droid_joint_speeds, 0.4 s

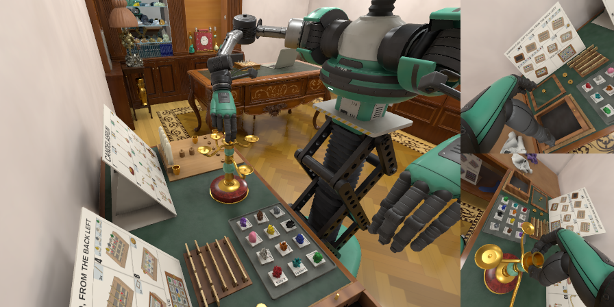R joints 99 45 -107 101 108 -43 -26, 468 -60 232, -1 0 -100, 30 96 -1, 22, tips 15 30 123, 24 66 125, 7 67 125, -10 42 57, -22 42 52. L joints 121 107 -109 123 76 -66 18, 394 430 314, 0 1 -100, -100 0 0, 96, tips 15 12 123, 21 -106 124, 4 -106 125, -13 -107 122, -28 -104 102. Torso joints 340. Base. Camera 734 544 579, -34 -77 -53, -91 41 0

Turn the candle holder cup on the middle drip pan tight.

[0.26, -0.02, -0.26, 0.47, -1.56, -0.06, 2.67, 0.92, 0.000, 0.000, 0.000, 0.000, 0.000, 0.000, -0.002, -0.001, 0.003, -0.001, 0.002, -0.002, 0.000, 0.000, 0.000, 0.00, 0.00, 0.01, 0.01, 0.00, -0.01, 0.00, 0.00, 0.000, 0.000, 0.000, 0.000, 0.000, 0.000, 0.000, 0.000, 0.000, 0.000, 0.000, 0.000, 0.000, 0.000, 0.000, -0.002, 0.000, 0.000, 0.000]
